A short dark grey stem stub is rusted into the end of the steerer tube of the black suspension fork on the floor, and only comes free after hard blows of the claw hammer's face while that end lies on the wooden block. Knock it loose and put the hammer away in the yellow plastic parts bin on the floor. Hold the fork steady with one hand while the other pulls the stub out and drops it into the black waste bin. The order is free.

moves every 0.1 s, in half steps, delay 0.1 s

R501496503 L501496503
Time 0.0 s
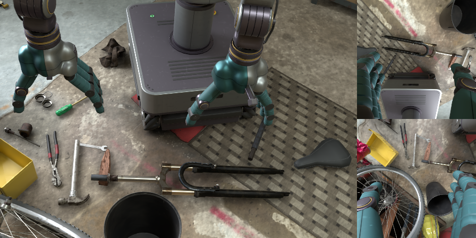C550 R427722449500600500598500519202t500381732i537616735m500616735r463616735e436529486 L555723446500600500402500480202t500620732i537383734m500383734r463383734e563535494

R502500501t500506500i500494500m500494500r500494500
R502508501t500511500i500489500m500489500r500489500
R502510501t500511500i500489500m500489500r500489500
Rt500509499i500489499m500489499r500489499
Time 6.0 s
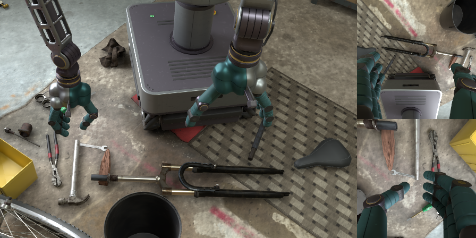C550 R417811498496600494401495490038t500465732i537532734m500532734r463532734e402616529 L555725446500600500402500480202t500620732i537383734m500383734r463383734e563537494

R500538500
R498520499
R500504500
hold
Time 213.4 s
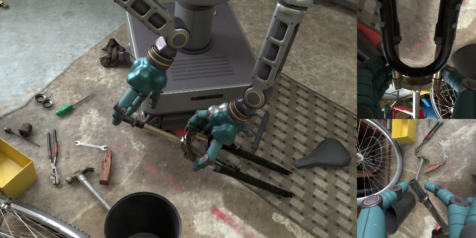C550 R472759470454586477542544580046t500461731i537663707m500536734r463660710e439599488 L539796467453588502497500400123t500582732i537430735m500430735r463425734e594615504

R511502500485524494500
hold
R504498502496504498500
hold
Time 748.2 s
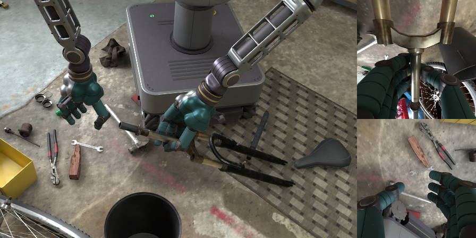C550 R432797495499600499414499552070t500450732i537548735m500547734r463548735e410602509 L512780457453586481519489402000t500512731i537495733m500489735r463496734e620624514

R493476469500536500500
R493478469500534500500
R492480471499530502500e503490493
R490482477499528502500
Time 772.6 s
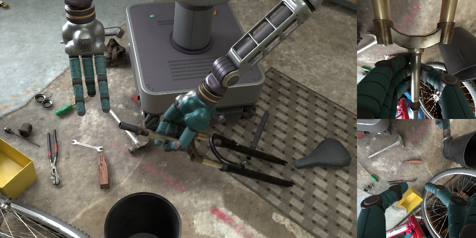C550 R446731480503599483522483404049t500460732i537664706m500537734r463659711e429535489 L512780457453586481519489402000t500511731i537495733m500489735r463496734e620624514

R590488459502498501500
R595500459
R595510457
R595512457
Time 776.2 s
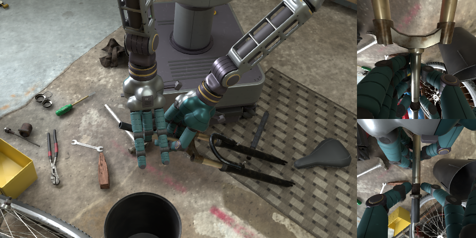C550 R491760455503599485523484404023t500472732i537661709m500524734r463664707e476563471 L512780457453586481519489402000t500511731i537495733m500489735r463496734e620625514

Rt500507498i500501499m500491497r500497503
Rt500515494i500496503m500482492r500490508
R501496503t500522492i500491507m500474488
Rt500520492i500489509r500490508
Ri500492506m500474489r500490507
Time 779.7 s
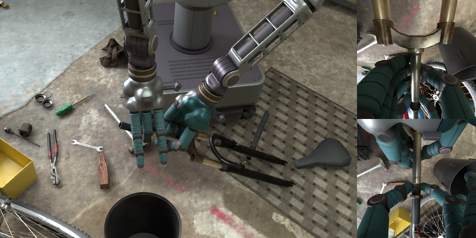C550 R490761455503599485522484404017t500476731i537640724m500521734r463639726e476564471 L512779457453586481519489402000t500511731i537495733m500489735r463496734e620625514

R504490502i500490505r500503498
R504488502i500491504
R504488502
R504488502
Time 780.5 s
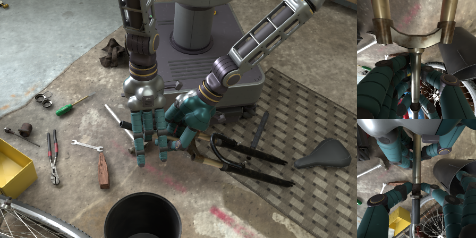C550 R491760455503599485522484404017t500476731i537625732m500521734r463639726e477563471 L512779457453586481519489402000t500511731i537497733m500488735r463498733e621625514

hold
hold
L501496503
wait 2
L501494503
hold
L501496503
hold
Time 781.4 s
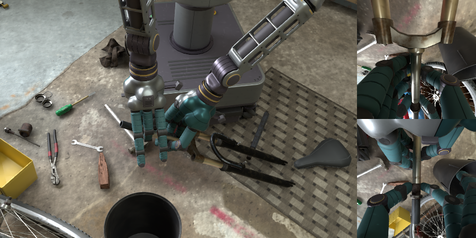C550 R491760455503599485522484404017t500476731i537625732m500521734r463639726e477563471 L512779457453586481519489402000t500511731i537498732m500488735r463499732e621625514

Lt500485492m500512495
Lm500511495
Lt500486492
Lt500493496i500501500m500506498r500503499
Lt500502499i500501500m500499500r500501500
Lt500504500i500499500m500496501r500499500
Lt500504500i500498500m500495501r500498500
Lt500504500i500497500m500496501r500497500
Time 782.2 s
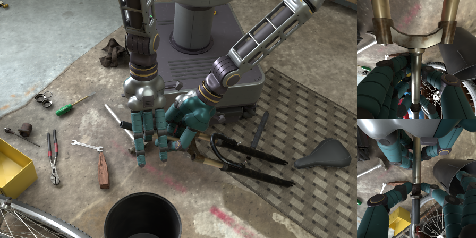C550 R491760455503599485522484404017t500476731i537625732m500521734r463639726e477563471 L512779457453586481519489402000t500513730i537499732m500486735r463499732e620625514

Li500497500m500497500r500497500
Lt500508501i500488501m500494500r500491500
L499494502t500513501i500482501m500490499r500477501
Lt500517501i500478502m500486499r500475502
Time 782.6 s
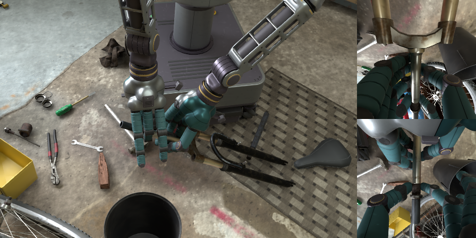C550 R491760455503599485522484404017t500475731i537625732m500521734r463639726e477564471 L512779457453586481519489402007t500517730i537494732m500481736r463495732e621625514

Lt500519501i500481501m500484499r500476502
Lt500519501i500480501m500483500r500481501
Lt500514500i500484500r500486500
Lt500508500
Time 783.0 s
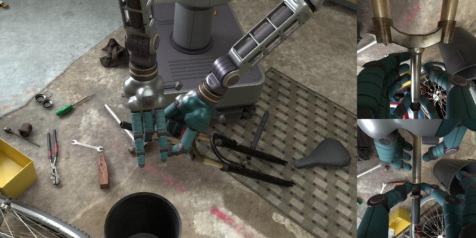C550 R491760455503599485522484404017t500475731i537625732m500521734r463639726e477564471 L512779457453586481519489402045t500537732i537469734m500464735r463467734e621625514

Lt500503500i500495500m500498500r500496500
hold
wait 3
L508480506
R499492502 L518466509
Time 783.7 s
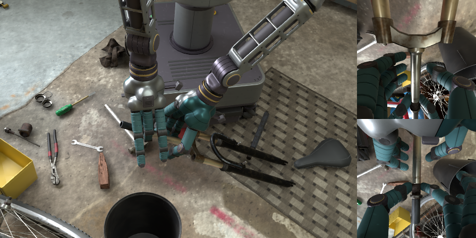C550 R491760455503599485522484404017t500475731i537625732m500521734r463639726e477564471 L512779457453586481519489402059t500545732i537459734m500458735r463459734e621625514

R488508504 L526450511
R476530505498502499500 L529446514
R465548507496502498500 L534440518
R461544506494502500500 L540440525
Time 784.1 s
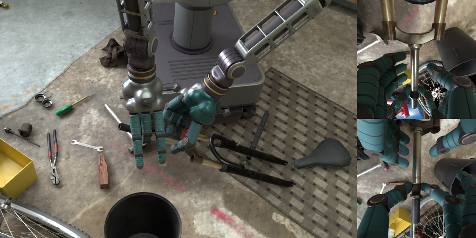C550 R489764455503599485522485404017t500475731i537625732m500521734r463639726e475567471 L516771458453586480520489403059t500545732i537459734m500458735r463459734e630621516

R461546510494502500500 L544440531
R462548508494504500500 L544444535
R464554509 L545446538
R465554507494504500500 L546446536505502498500
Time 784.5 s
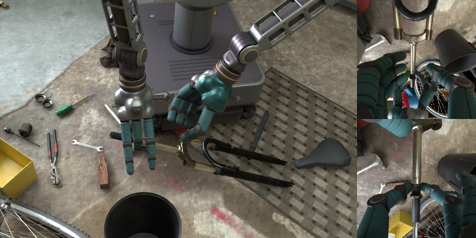C550 R482777456503598483520483404017t500475731i537624732m500521734r463639726e467580474 L525759463453586480520488403059t500545732i537459734m500458735r463459734e644615520

R468556509 L548444535507502494500
R468558511494504500500 L544444535507504492500
R470558509494504500500 L544444535507504492500
R471558512491504501500 L545444533508504490500e521428485
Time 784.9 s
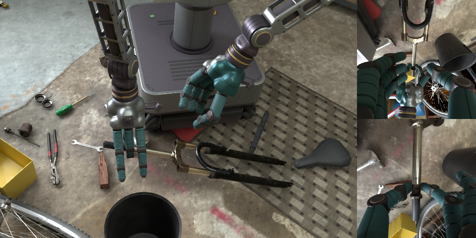C550 R475791458503598481518481403017t500475731i537624732m500521734r463639726e460595479 L534749470456588482519489402059t500545732i537459734m500458735r463459734e654605522

R474558511491504501500 L547444532511502489500
R476558512493504501500 L545444532511502489500
R478558511493504501500 L542444530508504490500
R480560511493504501500 L541446532508504490500
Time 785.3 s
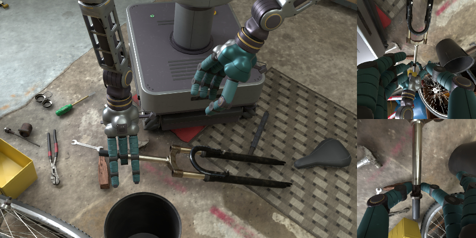C550 R470806460503598478515478404017t500475731i537624732m500521734r463639726e455610486 L544738476462591486518492402059t500545732i537459734m500458735r463459734e660592521

R480560511493504501500 L540452529508504490500
R481560510493504501500 L535456525508502490500
R484556508493504501500 L530462521507502492500
R486548507493504501500 L525466519507502494500e499458493
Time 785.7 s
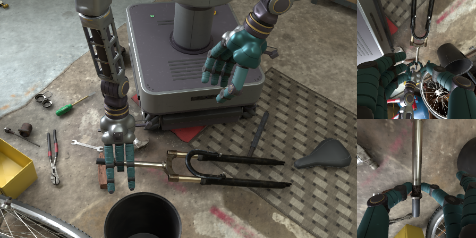C550 R466821461503597477512476404017t500475731i537624732m500521734r463639726e454626495 L552728481468594490516495401059t500545732i537459734m500458735r463459734e663578520

R490534503 L522472515507502494500e500468496
R493520501 L516478513
R496504498 L510486508
R497494501497502501500
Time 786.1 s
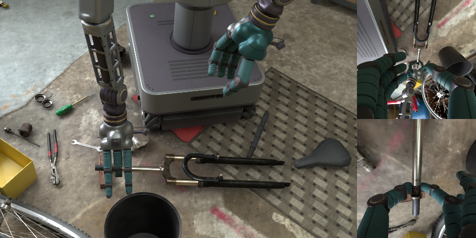C550 R464831462503597475511475404018t500475731i537624732m500521734r463639726e455637503 L556723484471595493515498401059t500545732i537459734m500458735r463459734e665571520

hold
hold
hold
hold
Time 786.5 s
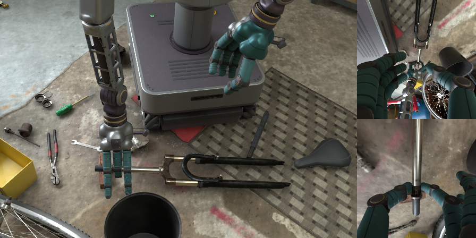C550 R464832462502597474510474404018t500475731i537624732m500521734r463639726e455638504 L556722485471596494515498401059t500545732i537459734m500458735r463459734e665571520

L502498501
L503498499
hold
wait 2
R494494500
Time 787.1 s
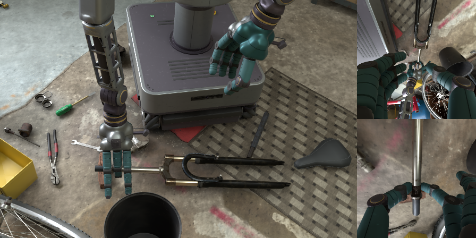C550 R464832462502597474510474404018t500475731i537624732m500521734r463639726e455638504 L557723484471596494515498401059t500545732i537459734m500458735r463459734e664571520

R489498500
R485500500
R487500501
R492504503
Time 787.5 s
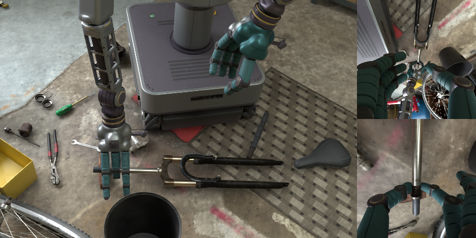C550 R462834462502597475510475404018t500475731i537624732m500521734r463639726e455640506 L557723484471596494515498401059t500545732i537459734m500458735r463459734e664571520

R497508503497502501500
R499508502
R502504501
R502500501
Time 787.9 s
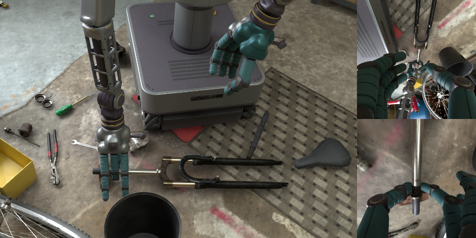C550 R462837462502597475509474404018t500475731i537624732m500521734r463639726e455644509 L557723484471596494515498401059t500545732i537459734m500458735r463459734e664571520

R502496501
R501496503 L501498503
hold
hold
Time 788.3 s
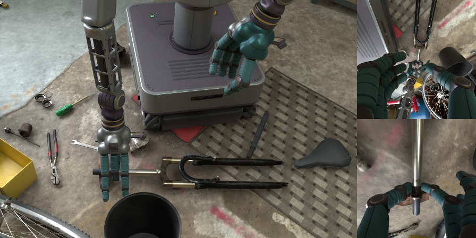C550 R462838462502597474509474404017t500476731i537624732m500521734r463639726e456645510 L557723484471596494515498401059t500545732i537459734m500458735r463459734e664571520

hold
R499488502500500500500
hold
R500490500
hold
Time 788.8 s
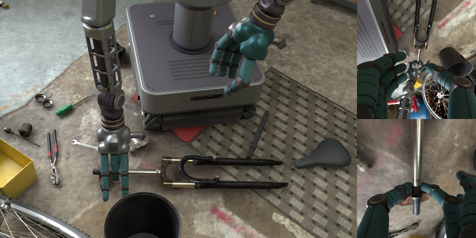C550 R462838462502597475509475404017t500476731i537624732m500521734r463639726e456645510 L557723484471596494515498401059t500545732i537459734m500458735r463459734e664571520

hold
R499488502500500500500
hold
hold
hold
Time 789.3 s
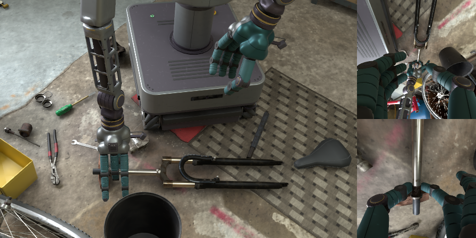C550 R462838462502597475509475404017t500476731i537624732m500521734r463639726e456645510 L557723484471596494515498401059t500545732i537459734m500458735r463459734e664571520

R500496500t500514495m500477490r500502498
Rt500505498m500491497r500501499
Rt500499500m500501500r500501500
Rt500499500m500501500
Rt500498500m500502500
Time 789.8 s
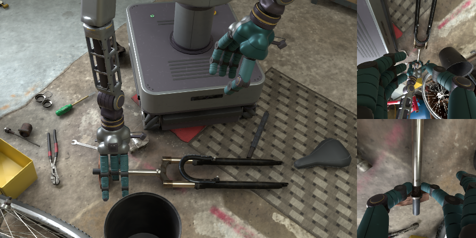C550 R462838462502597475509475404019t500475731i537624732m500522735r463635729e456645510 L557723485471596494515498401059t500545732i537459734m500458735r463459734e664571520

Rt500498500
Rt500495500i500505498m500505500r500504498
Rt500487500i500520490m500511499r500514490
Rt500489500i500522488r500516488
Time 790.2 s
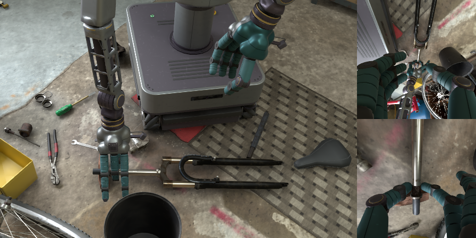C550 R462837462502597475509475404025t500472731i537625731m500525735r463639726e456645510 L557723485471596494515498401059t500545732i537459734m500458735r463459734e664571520

Rt500493500i500522487m500508500r500514489
Ri500520485r500513489
Ri500517487r500510492
Rr500507494
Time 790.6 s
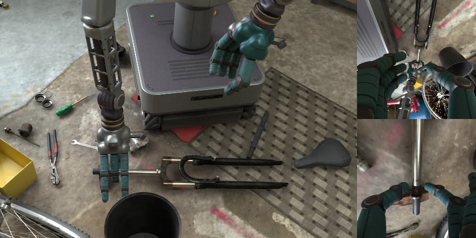C550 R462837462502597475509475404045t500462732i537652717m500535734r463656713e456645510 L557723485471596494515498401059t500545732i537459734m500458735r463459734e664571520

Ri500506495r500503497
Rr500501499
hold
Ri500501499
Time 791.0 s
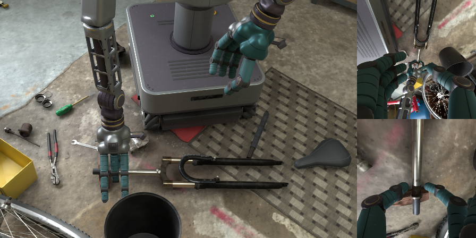C550 R462838462502597475509475404045t500462732i537663707m500536735r463664706e456645510 L557723485471596494515498401059t500545732i537459734m500458735r463459734e664571520

hold
R501488503497500501500
R501468507
R498442514
R492416519
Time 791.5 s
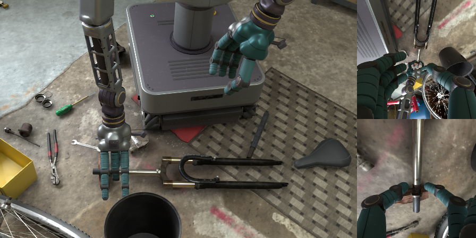C550 R462834463501596473509473404045t500462732i537664706m500536735r463664707e454642508 L557723485471596494515498401059t500545732i537459734m500458735r463459734e664571520

R488404525
R482404523
R479416520
R481430516
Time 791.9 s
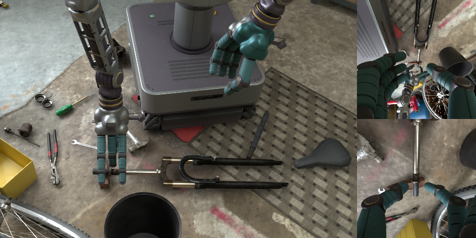C550 R459815468501596472509472404045t500462731i537664706m500536735r463664707e445624497 L557723485471596494515498401059t500545732i537459734m500458735r463459734e664571520

R487448512
hold
R499492502
hold
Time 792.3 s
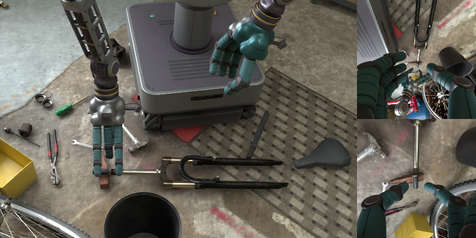C550 R456807470501596473509473404045t500462731i537664706m500536735r463664707e439613494 L557723485471596494515498401059t500545732i537459734m500458735r463459734e664571520

hold
Rt500499500
Rt500490504i500495505m500510503r500495505
Rt500467508i500481515m500533506r500481514
Rt500438505i500465523m500555506r500464523
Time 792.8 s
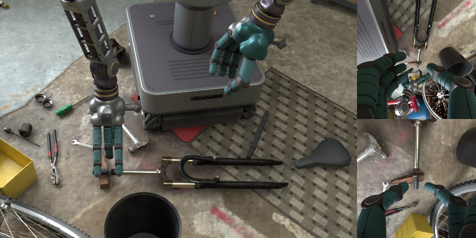C550 R456807470502597474509474404049t500461732i537664707m500537735r463663707e439613494 L557723485471596494515498401059t500545732i537459734m500458735r463459734e664571520

Rt500433499i500466521m500558501r500467521
Rt500448493i500475513m500543495r500473514
Rt500471493i500483507m500530493r500483507
Rt500490497
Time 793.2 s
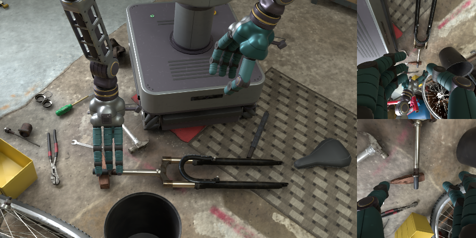C550 R456807470502597474509474404177t500394737i537627731m500600740r463627731e440613494 L557723485471596494515498401059t500545732i537459734m500458735r463459734e664571520

Rt500495498
Rt500495498
R499496502t500504498i500496500m500498499r500497500
R494496508t500511499i500490500m500492499r500491500
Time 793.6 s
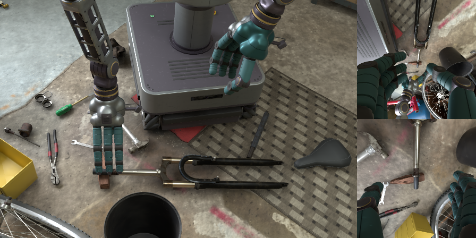C550 R456807470502597474509474404202t500384733i537617734m500616735r463616735e439613494 L557723485471596494515498401059t500545732i537459734m500458735r463459734e664571520

R489494517i500488500m500489500r500488500
R484494524t500509500i500488500m500489500r500489500
R480494527t500506500i500488500m500488500r500489500
R477496534t500506500i500488500m500489500r500489500
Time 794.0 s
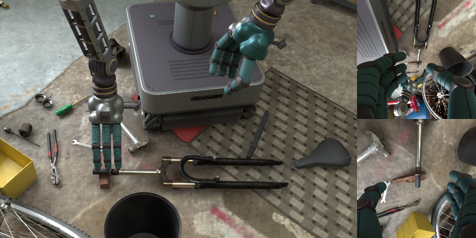C550 R454807473501597474509474404182t500394732i537604735m500605735r463604735e437613495 L557723485471596494515498401059t500545732i537459734m500458735r463459734e664571520

R475494540t500505500i500489500m500489500r500489500
R473494541t500506500i500488500m500489500r500489500
R469494539t500507500i500488500m500489500r500489500
R472496542t500508500i500488500m500489500r500489500e457504530
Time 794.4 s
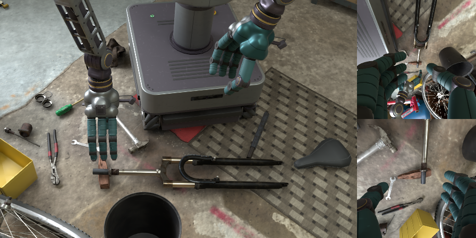C550 R449807480501596474509474404162t500401732i537590735m500591735r463591735e431613498 L557723485471596494515498401059t500545732i537459734m500458735r463459734e664571520

R474496541501502498500t500509500i500488500m500489500r500489500e459504531
R478496538501504498500t500509500i500488500m500489500r500489500
R480496537501506498500t500509500i500488500m500488500r500489500
R482498538503508499500t500510500i500488500m500488500r500489500
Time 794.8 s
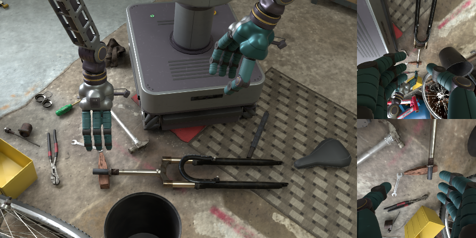C550 R444806488502597474508474404139t500410732i537575735m500577735r463577735e423613503 L557723485471596494515498401059t500545732i537459734m500458735r463459734e664571520

R486500535503510499500t500511499i500488500m500488500r500488500
R489500532503510499500t500511499i500488500m500488500r500488500
R493502532503512499500t500511500i500488500m500488500r500488500
R497502529503514499500t500511500i500488500m500488500r500488500
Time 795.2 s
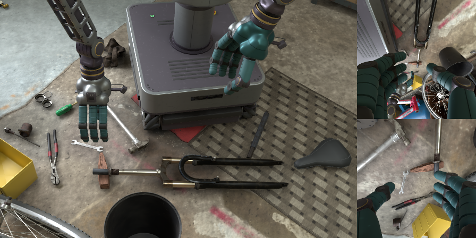C550 R440807495501597476502476403113t500422732i537561735m500563735r463564735e419614507 L557723485471596494515498401059t500545732i537459734m500458735r463459734e664571520

R501504529504516500500t500511500i500488500m500488500r500488500
R502504527505516498500t500512500i500488500m500488500r500488500
R503504525505516498500t500512500i500488500m500488500r500487500
R502504527505516498500t500512500i500488500m500487500r500487500
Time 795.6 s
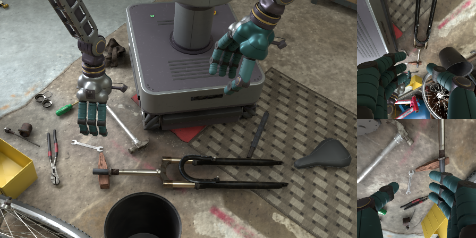C550 R440808501500598478491478403087t500434732i537547735m500549735r463550735e418615509 L557723485471596494515498401059t500545732i537459734m500458735r463459734e664571520

R505504526505518498500t500512500i500488500m500487500r500487500
R503504525503518497500t500512500i500495500m500489500r500489500
R503504525503518497500t500512500i500495500m500494500r500494500
R503504525505516498500t500512500m500497500r500496500
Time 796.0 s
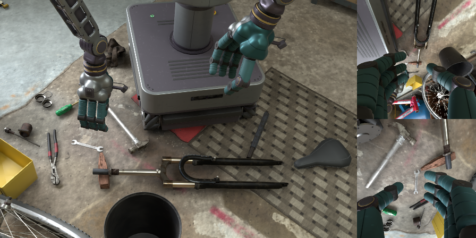C550 R441810507499598481478482404058t500447732i537533735m500534735r463534735e417617511 L557723485471596494515498401059t500545732i537459734m500458735r463459734e664571520

R503504525504516500500t500512500
R503504525504518500500t500512500
R504506528505518498500t500502499i500498499m500498499r500498499
R503504525503518497500t500506498i500495499m500495499r500496499
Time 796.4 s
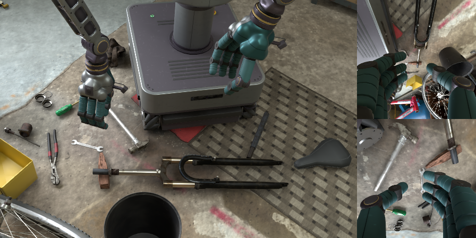C550 R441812512498599485466485407042t500461732i537531735m500531735r463531735e416618513 L557723485471596494515498401059t500545732i537459734m500458735r463459734e664571520

R502504527505516498500t500503500i500499500m500499500r500501500
R504504528505516498500t500505500i500499500m500499500r500499500
R504506523505518498500t500507498i500499499m500498499r500498499
R503506525503518497500t500499500i500502500m500502500r500501500
